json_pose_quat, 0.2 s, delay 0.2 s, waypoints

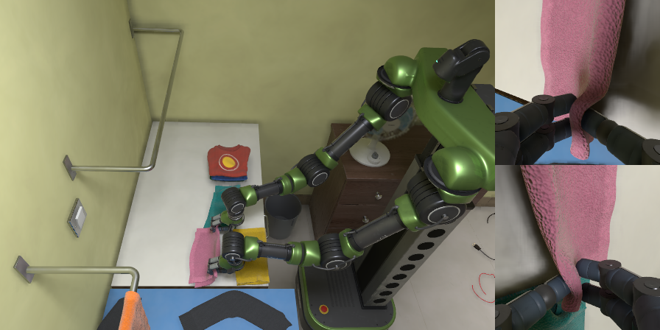R 706 15 842, 56 -10 -82, 82 0 57, 1, tips 0 -12 143, 12 7 145, -12 7 145. L 706 199 841, 56 -11 -82, -82 0 -57, 0, tips 0 9 142, 12 -8 145, -12 -7 145. Base. Camera 649 792 2075, -5 -68 -73, -100 2 5
{"right": {"position": [0.706, 0.015, 0.842], "rotation": [0.244, 0.685, 0.663, 0.175], "gripper": 0.001, "thumb": [0.000, -0.012, 0.143], "index": [0.012, 0.007, 0.145], "middle": [-0.012, 0.007, 0.145]}, "left": {"position": [0.706, 0.199, 0.841], "rotation": [0.174, -0.663, 0.686, -0.245], "gripper": 0.000, "thumb": [0.000, 0.009, 0.142], "index": [0.012, -0.008, 0.145], "middle": [-0.012, -0.007, 0.145]}, "base": [0.000, 0.000, 0.000]}

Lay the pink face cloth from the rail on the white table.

{"right": {"position": [0.691, 0.015, 0.822], "rotation": [0.243, 0.686, 0.664, 0.174], "gripper": 0.000, "thumb": [0.000, 0.006, 0.135], "index": [0.012, -0.008, 0.138], "middle": [-0.012, -0.007, 0.138]}, "left": {"position": [0.691, 0.199, 0.821], "thumb": [0.000, -0.006, 0.135], "index": [0.012, 0.006, 0.138], "middle": [-0.012, 0.007, 0.138]}, "base": [0.001, 0.000, 0.000]}
